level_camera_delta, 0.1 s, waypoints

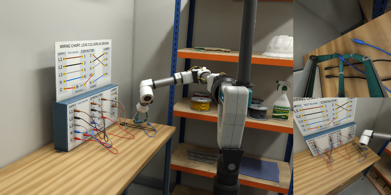R -31 650 1906, -17 82 54, 26 57 -78, 14, tips 0 -20 200, 10 2 197, -10 2 197. Base. Camera 1525, 1 24 97, 100 -5 0

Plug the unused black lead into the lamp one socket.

R510495483501475500486t500500500i485499495m515499495 B500500500
